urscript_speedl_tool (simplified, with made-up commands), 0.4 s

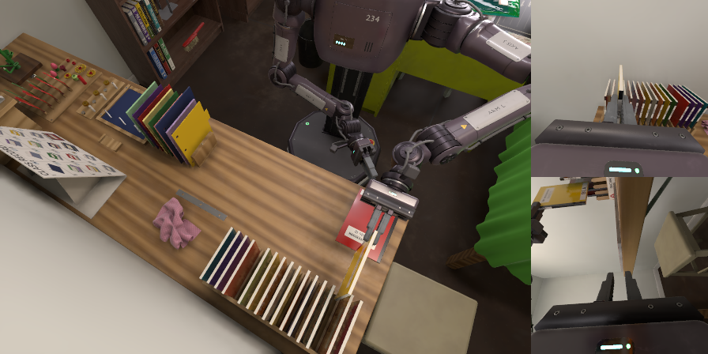R 300 942 445, 26 0 -97, 1 100 0, 20. L 185 662 160, -49 14 -86, -87 0 50, 6. Base. Camera 950, -7 90 43, 100 8 0

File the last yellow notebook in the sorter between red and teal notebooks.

right: speedl(in_tool([0.001, 0.000, 0.000, 0.00, 0.00, 0.00]), a=5)
right: rq_move(210)
left: speedl(in_tool([-0.002, 0.001, 0.198, 0.00, 0.02, 0.00]), a=5)
left: rq_move(254)
set_base([0.000, 0.000, 0.000])
